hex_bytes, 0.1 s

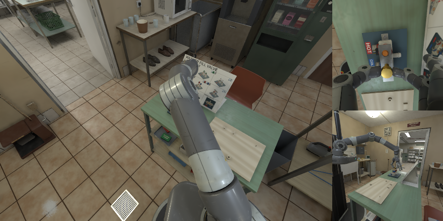R 130 755 684, 1 100 0, 76 -1 65, 20, tips 0 -25 158, 30 94 176, 0 19 159, -30 95 176. Base. Camera 877, 0 78 62, 100 0 0

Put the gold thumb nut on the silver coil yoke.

7F98047FF8077F9AD2F80800800800800800800800800800800800800800800800
